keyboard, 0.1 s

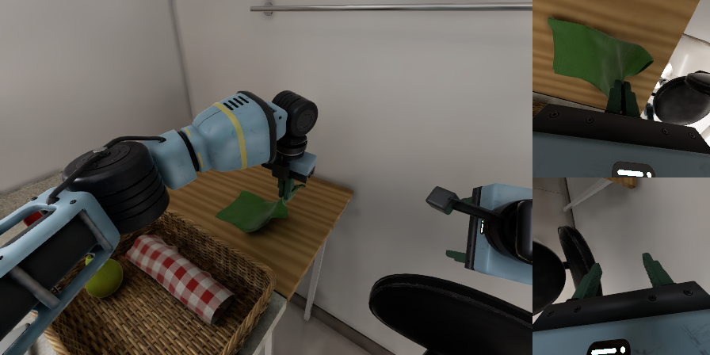R 319 296 270, 23 71 66, 23 -70 67, 70. L 46 365 456, -2 100 8, 85 6 -52, 4. Base. Head 10 35. Camera 1393, 0 57 82, 100 0 0

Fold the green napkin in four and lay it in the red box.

L> a7 r11 w4 i1 q1 x2
